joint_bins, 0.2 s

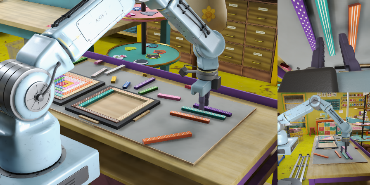R joints 3 59 -18 80 8 52 41, 653 -141 767, 0 0 -100, -99 -12 0, 25. Torso joints 476. Base. Camera -446 -706 1352, 73 55 -41, 60 -80 -1

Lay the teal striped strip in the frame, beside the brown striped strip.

129 132 130 127 131 124 128 89 128 128 128 128
